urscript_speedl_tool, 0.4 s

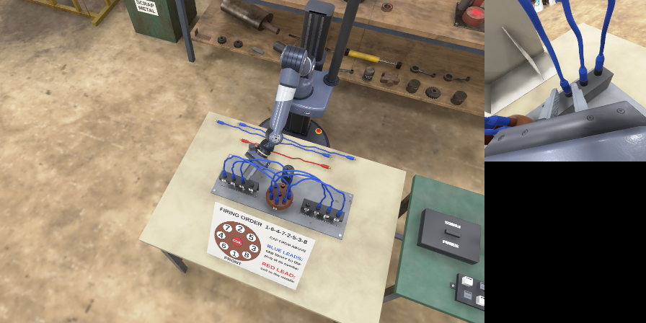R -23 1383 704, -58 58 -57, -71 -1 70, 26. Base. Camera 1529, -3 87 49, 100 3 0

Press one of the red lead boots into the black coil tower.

speedl(in_tool([0.025, -0.042, -0.153, 0.20, -0.09, 0.29]), a=5)
rq_move(194)
set_base([0.000, 0.000, 0.000])
